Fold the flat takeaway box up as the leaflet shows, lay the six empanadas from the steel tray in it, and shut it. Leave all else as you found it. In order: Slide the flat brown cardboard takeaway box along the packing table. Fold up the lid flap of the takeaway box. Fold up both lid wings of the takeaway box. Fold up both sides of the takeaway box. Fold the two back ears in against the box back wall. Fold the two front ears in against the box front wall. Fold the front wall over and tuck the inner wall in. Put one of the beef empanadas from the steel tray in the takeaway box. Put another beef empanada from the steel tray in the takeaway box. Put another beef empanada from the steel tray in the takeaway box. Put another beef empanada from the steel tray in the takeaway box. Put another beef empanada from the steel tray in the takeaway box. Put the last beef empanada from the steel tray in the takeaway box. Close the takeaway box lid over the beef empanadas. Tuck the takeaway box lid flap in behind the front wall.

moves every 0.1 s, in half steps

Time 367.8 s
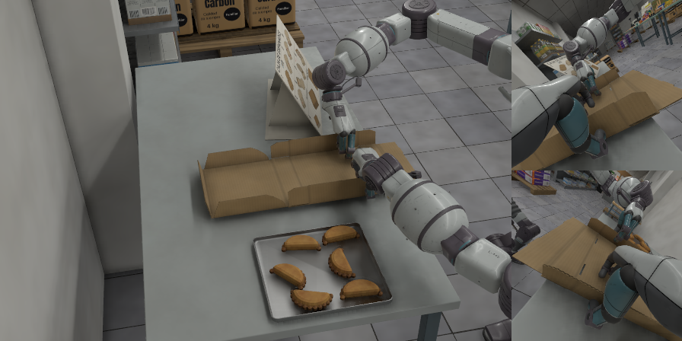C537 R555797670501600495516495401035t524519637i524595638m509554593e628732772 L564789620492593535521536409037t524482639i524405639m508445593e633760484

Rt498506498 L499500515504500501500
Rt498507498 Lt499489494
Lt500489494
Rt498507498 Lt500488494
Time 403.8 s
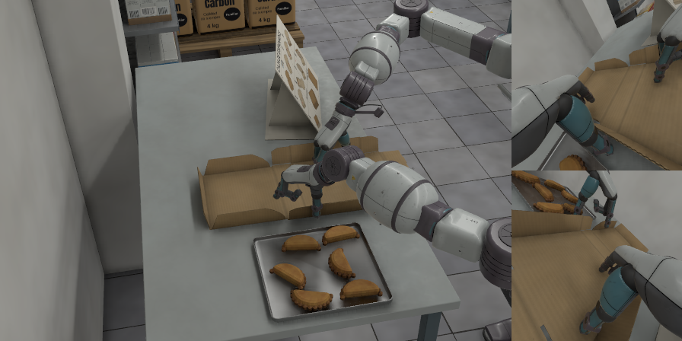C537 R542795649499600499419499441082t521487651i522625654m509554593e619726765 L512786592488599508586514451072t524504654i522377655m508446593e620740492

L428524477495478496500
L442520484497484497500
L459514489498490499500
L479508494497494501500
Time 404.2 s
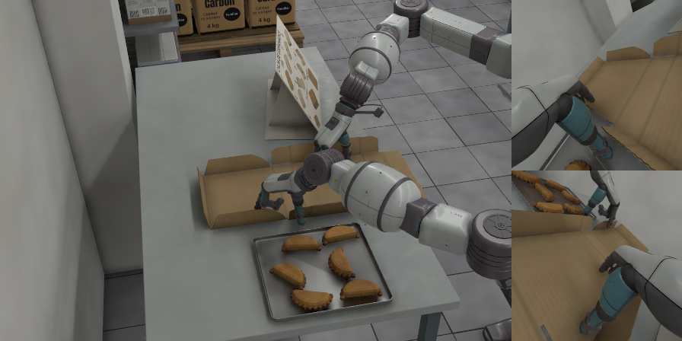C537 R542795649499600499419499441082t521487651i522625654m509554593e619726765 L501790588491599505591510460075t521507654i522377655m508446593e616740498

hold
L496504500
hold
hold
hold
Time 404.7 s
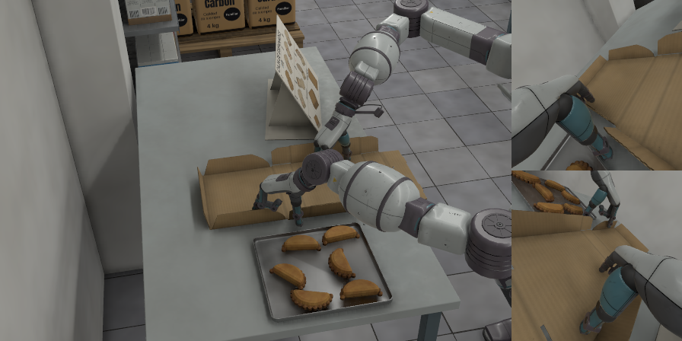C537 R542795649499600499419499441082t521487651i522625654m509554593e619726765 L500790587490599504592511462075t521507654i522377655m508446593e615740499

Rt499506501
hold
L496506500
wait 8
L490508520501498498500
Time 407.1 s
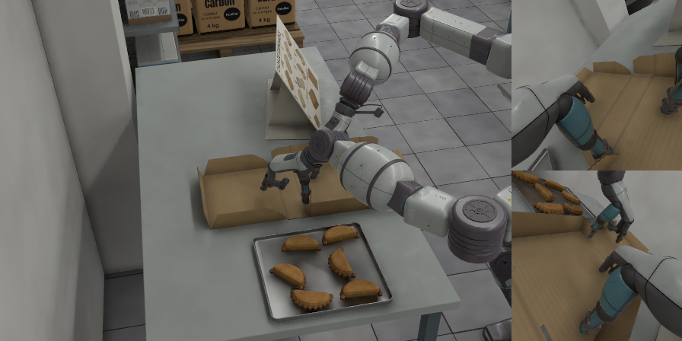C537 R542795649499600499419498441082t521487651i522625654m509554593e619726765 L507791612490599504592511462075t522507653i522377655m508446593e609740509

L543502495
L526502495
L508504497499500497500
Lt500501500
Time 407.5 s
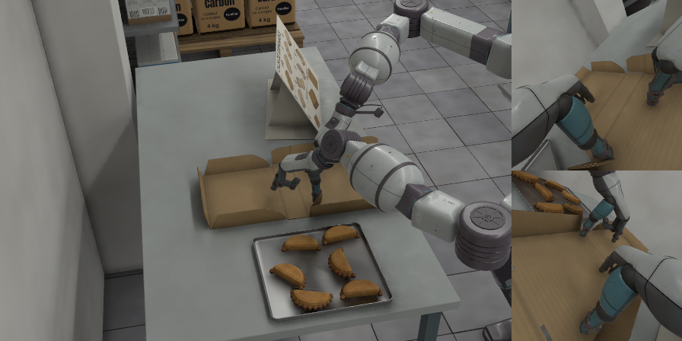C537 R542795649499600499419498441082t521487651i522625654m509554593e619727765 L514790611490599504592511462075t522507653i522377655m508446593e611740505

hold
hold
hold
Lt499501500
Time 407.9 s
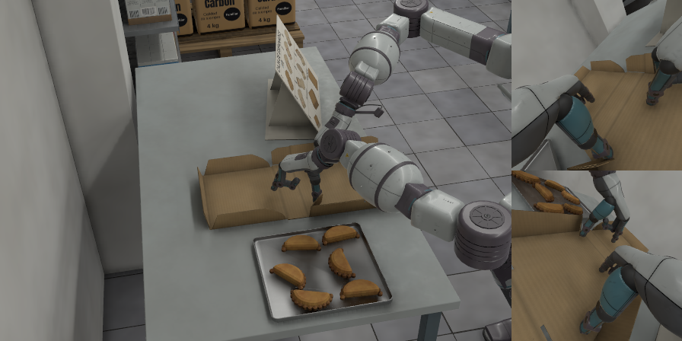C537 R542795649499600499419498441082t521487651i522625654m509554593e619726765 L514790611491599504592510462075t522507653i522377655m508446593e611740505

hold
hold
hold
hold
L489476502
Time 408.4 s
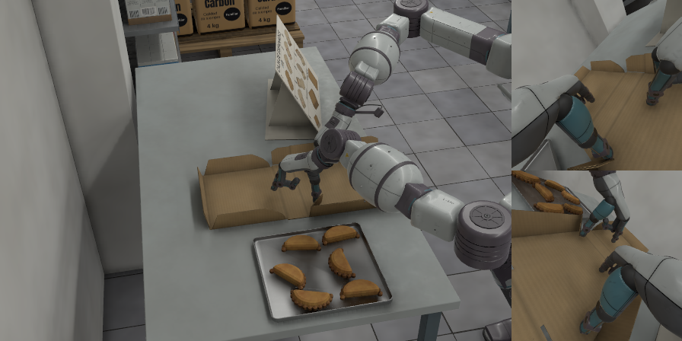C537 R542795649499600499419498441082t521487651i522625654m509554593e619726765 L514790611491600504592510462076t522507653i522377655m508446593e611740505

R501528503 L481448504t499501500e492466510
R501512503 L485434505e492458510
R501492503 L500442504t500498500i500501500e497464503
R497470503 L533458504499498497500t500497501i499502501e507474488
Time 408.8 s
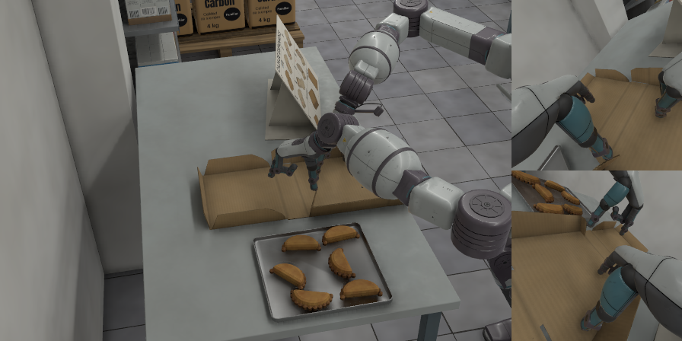C537 R542793649499600500419499441071t521492652i523614657m509554593e619726765 L512777612491600504592510463074t521506654i522378655m508446593e610733507

R492448503t500499500 L567472504500496496500t500490502i500509502m500500498e512480479
R489440502t500496500i499510498 L596492507498492493500t500483502i500517502m500501496e520488469
R486448503t500495500i498515497 L609504507497492492500t501480502i501519502e520490471
R481454504i498514497 L611510506497490490500t500508498i500492498m500500502e519492473
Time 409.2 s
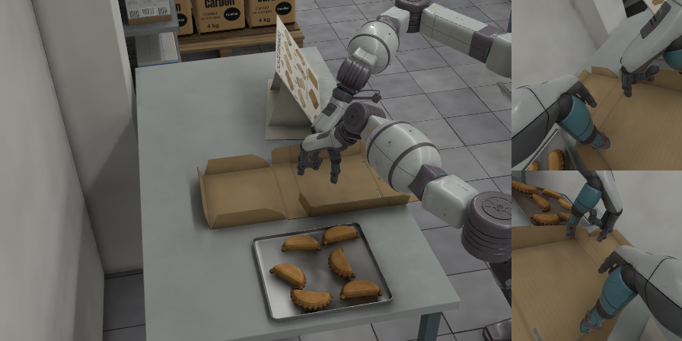C537 R539782650499600500419499441081t521488652i522624655m509554593e619722765 L533775613495600502594506467048t522489656i522396657m508447589e613730501

R476460506t500504501i499502499 L609514507495490490500t500514497e516496476
R459464506501498503500 L588518506497494492500e509498486
R438474506502498505500 L564524505498496493500t500505499
R411486509505496510500e471490474 L537530503
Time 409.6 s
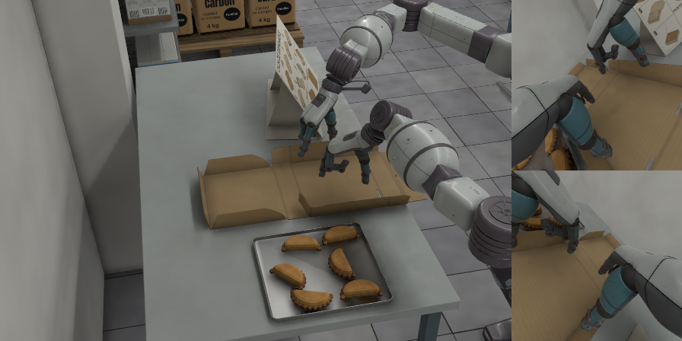C537 R529775651497600501420498440073t521493653i522618656m509554593e617720762 L550779614499600501596502472072t521505653i522379655m508446592e616730497

R396496510506494513500e465488468 L520534503
R389498509506494513500e461496462 L512536502
R387496510505494515500e463500462 L512534502
R387494510505494515500e462502460 L512532502
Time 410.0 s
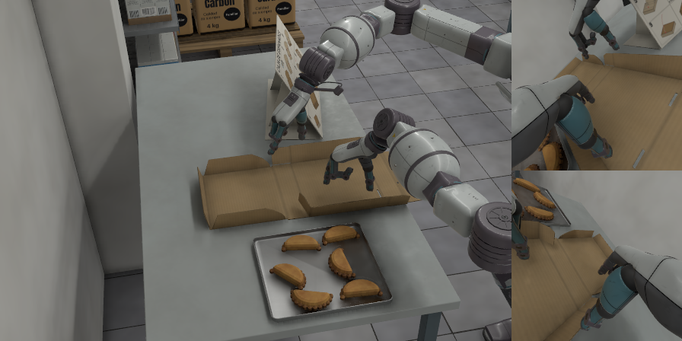C537 R506774654488599505423494436073t521493653i522618656m509554593e609719755 L552786614500600501596501472072t521505653i522379655m508446592e616733497

R393498511505494515500e461504457 L512532502
R417520511504496512500e473514470 L511538500
R443540510503498510500e480520480 L504534500
R470560512e492522493 L502532501
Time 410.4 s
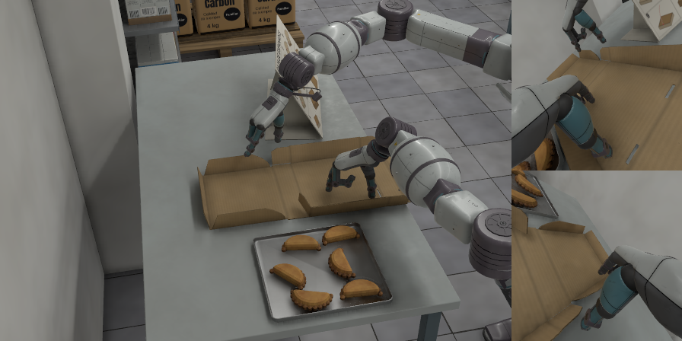C537 R490779656482598507426491434073t521493653i522618656m509554593e602721748 L554793614500600501596500472072t521505653i522379655m508446592e617737496

R488568510e496528499 L501532503
R495556509e501520503 L500524500
R498542506499500502500 L503524499
R497520501
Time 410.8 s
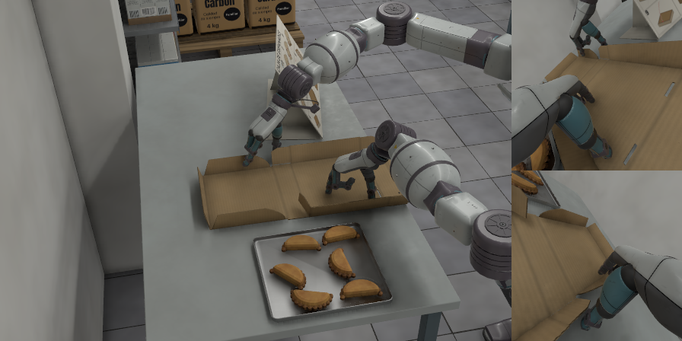C537 R489789658481598507426490434073t521493653i522617656m509554593e602725747 L554795615500600501596500472073t521505653i521379655m508446592e617739496

L503524499t501499500
Li500501500
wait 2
Lt502499500i501502500
R496504500
Li501502501
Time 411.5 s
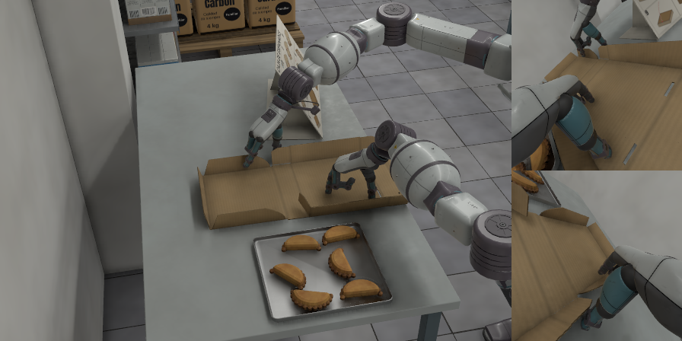C537 R489789657481598507426490434073t521493653i522617656m509554593e602725747 L554795615500600501596500472073t520505653i521378654m508446592e617739496

R496504500
Li501503501
hold
Lt503498501
R497506490 Li501503501
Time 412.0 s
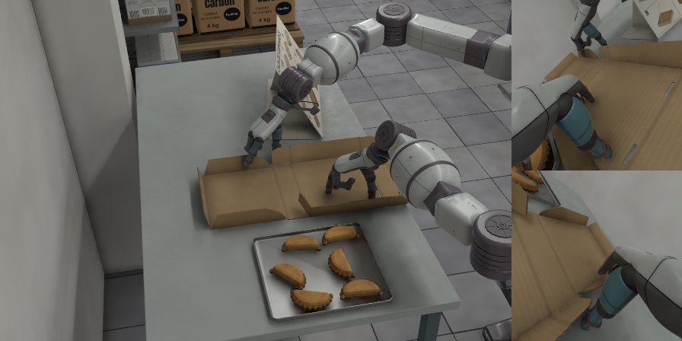C537 R488789657481598507426490434073t521493653i522617656m509554593e602725747 L554795615500600501596501472073t521506653i521378654m508446592e617739496

R498510471 L503524499498500499500
R499512457 Lt503498501
R500508451 Lt503498501i501504501
R502504449t501501500e483494477
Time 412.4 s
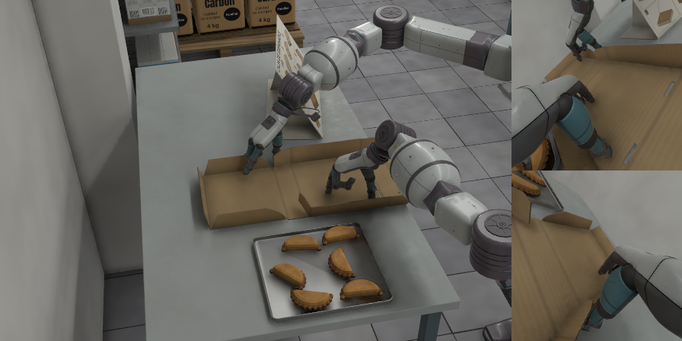C537 R489791649481598507426490434073t520492653i522617656m509554593e598726743 L554795615500600501596500472073t521505653i521378654m508446592e617739497

R508502452e486490480
R517500455t502501500 Lt503498501
R526500461
R532500467
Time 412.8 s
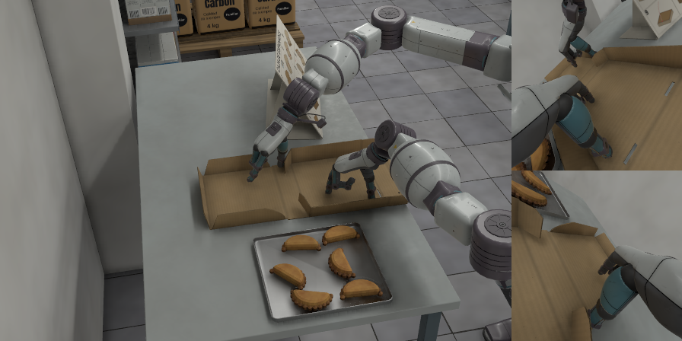C537 R493790640481598506426490434072t521493653i522617656m509554593e596725740 L554795615500600501596500472072t521505654i521379654m508446592e617739497

R539502476 Lt502500500
R544500487 Lt501497500i501506501m500500499
R546500498t501499500e517496523 Lt501493501i501509502m500500496
R544500508e520494527 Lt501491502i501511502
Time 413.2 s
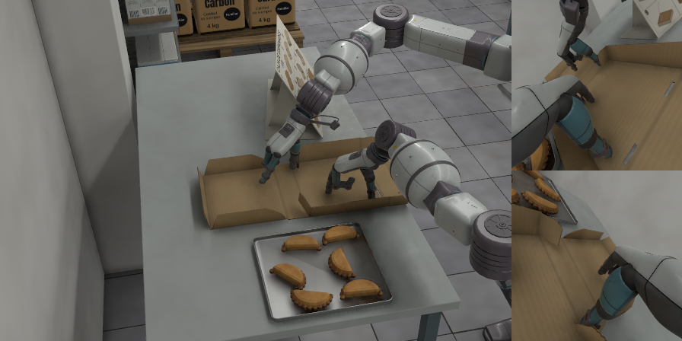C537 R503790638480598507426489434072t522493653i522617656m509554593e598725743 L554795615500600501596500472073t521505653i521379654m508446590e617739497

R542500518e526496533 Lt501492502i501509502m500500496
R530500518e522500527 Lt501494501i501508502m500500496
R514502509499500497500e510498512 Lt501492501i501510502m500500496
Rt500498500 Lt501490501i501512502m501500496
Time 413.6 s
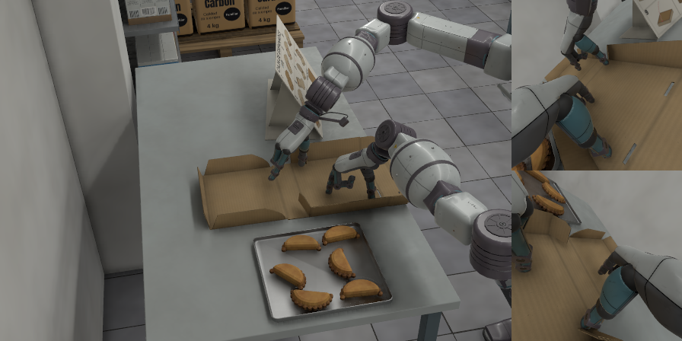C537 R508789640481598506426489434072t522494653i522617656m509554593e602724748 L554795615500600501596500472072t520504654i521379655m508446585e617739497

Lt501489501i501513502m501500496
R498504499 Lm500500496
Lt501490502i501511502m500500496
Lt501492502i501509502m500499497
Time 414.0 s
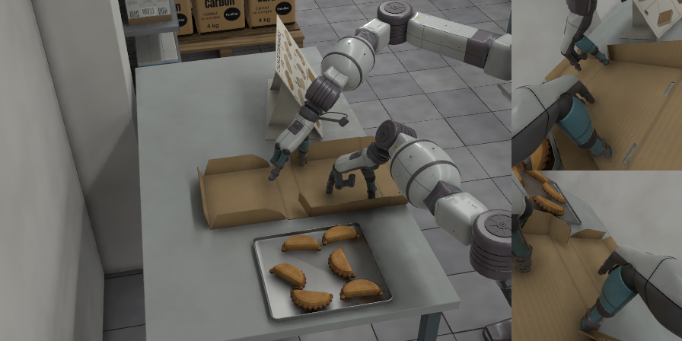C537 R508790640481598506426490434073t522493654i522617656m509554593e602724748 L554795615500600501596501472072t520504653i521380655m509446580e617739497

Lt501494501i501507501
R494490498
R487464495 Lt501491501i501510501
R487440495t500502500i500504499 Lt501491502i501509502
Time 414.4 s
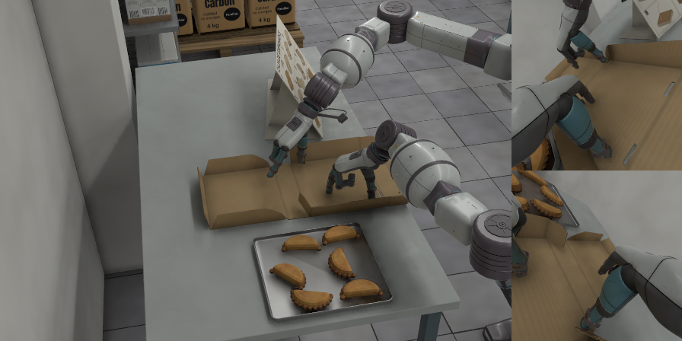C537 R507784640481598506426489434073t522493653i522617656m509554593e602723747 L554795615500600501596501472072t520505653i521380654m509445579e617739497

R496430499t500504500i500502499e504470501 Lt501493501i501507501
R520436510498498499500i500502499e520472520 Lt501495501i501505501m500500501
R554452527494494500500t500503499i500502498e547486552 Lm500500502
R584470543489488500500t499501500i499504498e573506579 Li501505501m500500503
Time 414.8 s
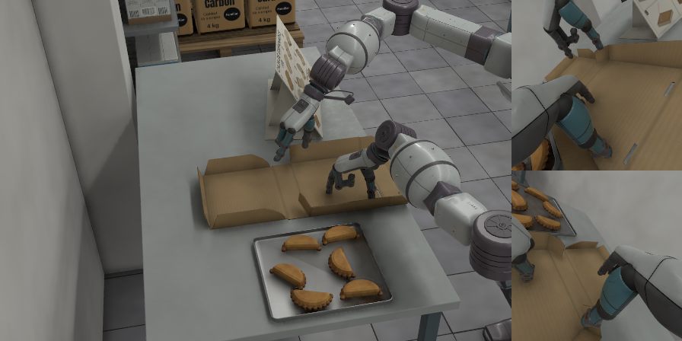C537 R515772643480598503428487432066t522498653i522614657m509554593e606718752 L554795615500600501596501472072t521505653i521380654m509445580e617739497

R607488556485482501500e595518594 Lt501497501i501503501m500500503
R616496561483480500500t500503500i500506498m500500499 Lt501498500m500501504
R618498560481480499500t500510501i500499500m500500497 Li501502501m500501504
R618500560482480497500t500499500i500507498m499500500 Lt501497501i501503501
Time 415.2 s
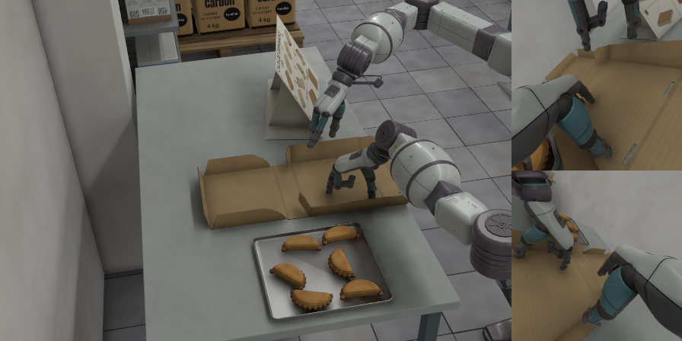C537 R539770654479597488438477425060t522503654i522612657m509554591e628723771 L554795615500600501596501472072t520505653i521380655m509446585e617739497

R618500560482478497500i500506498m500500501 Lt501497501
R617500559482478497500t500495499i500507497 Lt501498500i501502500m500500501
R615502559482480497500 Lt501496501i501505501
R594516551485482499500i500503498 Lt501493501i501507501m500500498
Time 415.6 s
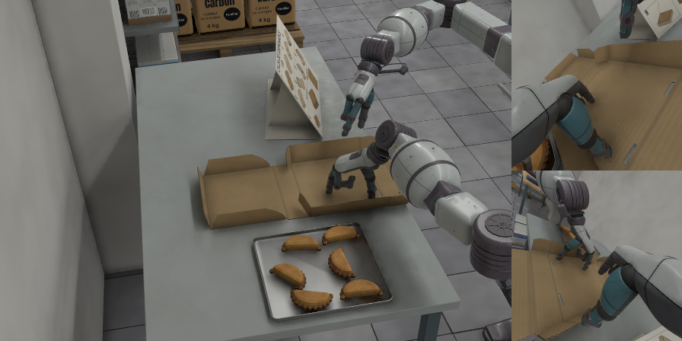C537 R564770666481595474449468420067t521498653i522618655m509554593e656729785 L554795615500600501596501472072t520505653i521380655m509446586e617739497

R557542535490488498500t500504500i500499500 Lt501495501i501505501m500500497
R525564518t500499500i499500500 Lt501496501
R507570509t500499500 Lt501497500i501504501
R502558507i500501500 Lt501498500i501503501m500500501
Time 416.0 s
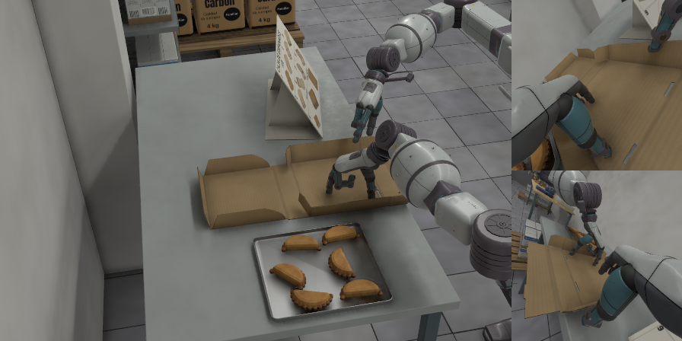C537 R570781669482594471452465419068t521498653i521618655m509554593e668731789 L554795615500600501596501472072t520505653i521380654m509446583e617739497

R500540506 Lm500500502
R499524504 Lt501498501i501502501m500500503
Li501501500m500500504
Lt501499500
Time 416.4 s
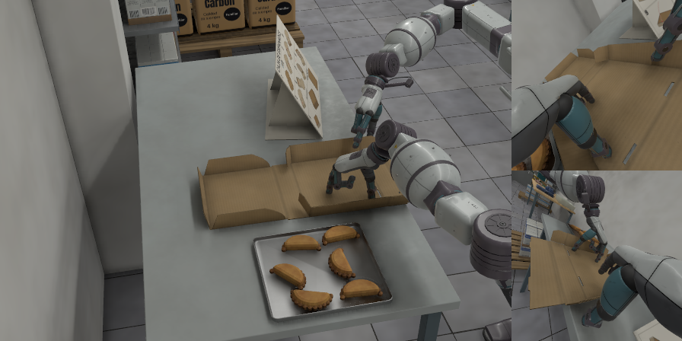C537 R570785670482594470452466419068t521498653i521618655m509554593e668731789 L554795615500600501596501472072t520505654i521380655m509446587e617739497

Lt501497500i501503500
Li501504501m500500499
R499504491 Li501503501
R504510474 Lt501498501i501502501
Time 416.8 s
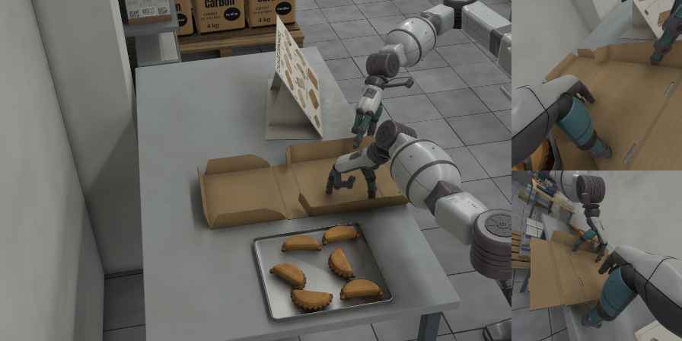C537 R570786669482594470452466419068t521498653i521618655m509554593e667731788 L554795615500600501596501472072t520505653i521379654m509446587e617739497

R507512458 Lm500500501
R511508455501500498500 Lm500500502
R509504454 Lt501499500i501501500
R505502453 Lt501498500m500500502
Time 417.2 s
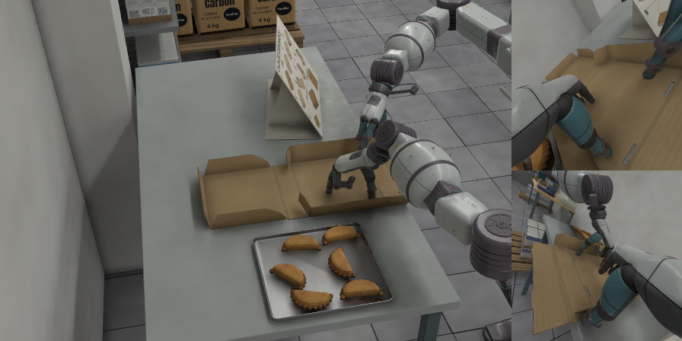C537 R572787659483594471452466419068t521497653i521618655m509554593e661732787 L554795615500600501596500472072t520505653i521380654m509446589e617739497

R497502452 Li501502500
R488502453e449496483 Li500502501
R478502455e444492479 Li500501501
R467500462e448492480 Lt501499501
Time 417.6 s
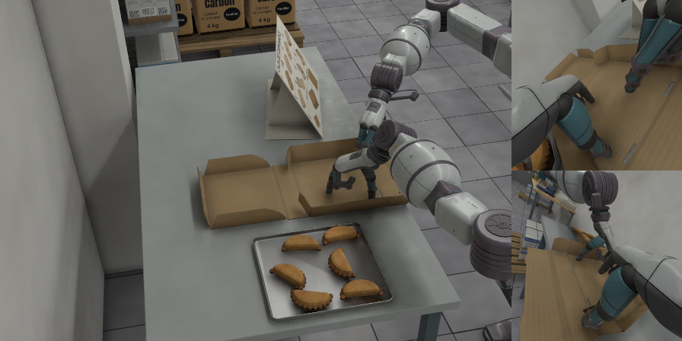C537 R570787650483594471452466419069t521497653i521618655m509554593e651731783 L554795615500600501596501472072t520505653i521380655m509446590e617739497

R460500470e453496482 Li501501500
R455500478e458496482
R451500488t500502501e462496481 Lt501496501i501503501
R449500498e473494487 Lt501494500i501506501m500500497
